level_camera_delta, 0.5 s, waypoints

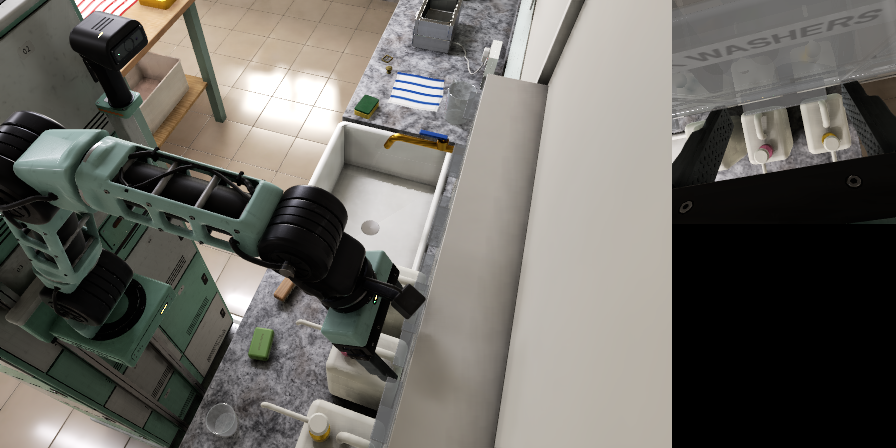R 68 583 217, 48 86 -17, -33 0 -94, 83. Camera 2137, -1 83 56, 100 2 0

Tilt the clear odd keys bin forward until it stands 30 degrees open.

R500500499500500500470
